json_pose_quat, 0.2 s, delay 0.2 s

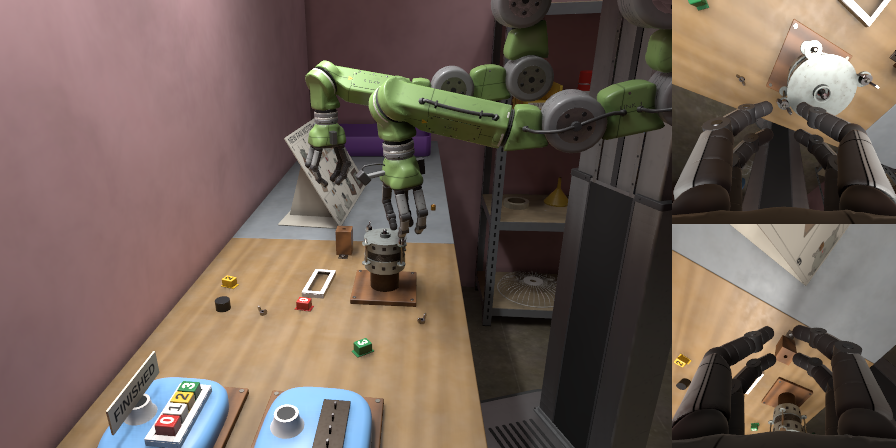R 502 -353 175, 0 0 -100, -99 -16 0, 20, tips 18 -18 146, 18 18 147, -18 18 146, -18 -18 146. L 421 0 169, -10 0 -99, 5 -100 0, 26, tips 18 21 147, 18 -21 147, -18 -21 147, -18 21 147. Base. Camera 768 906 563, -20 -91 -37, -97 23 -4
{"right": {"position": [0.502, -0.353, 0.175], "rotation": [0.002, 0.762, -0.648, 0.000], "gripper": 0.020, "thumb": [0.018, -0.018, 0.146], "index": [0.018, 0.018, 0.147], "middle": [-0.018, 0.018, 0.146], "ring": [-0.018, -0.018, 0.146]}, "left": {"position": [0.421, 0.000, 0.169], "rotation": [0.001, 0.998, 0.023, -0.053], "gripper": 0.026, "thumb": [0.018, 0.021, 0.147], "index": [0.018, -0.021, 0.147], "middle": [-0.018, -0.021, 0.147], "ring": [-0.018, 0.021, 0.147]}, "base": [0.000, 0.000, 0.000]}

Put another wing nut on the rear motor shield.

{"right": {"position": [0.494, -0.308, 0.177], "rotation": [-0.004, 0.825, -0.566, -0.003]}, "left": {"position": [0.429, 0.037, 0.183], "rotation": [0.005, 0.995, 0.085, -0.045]}}
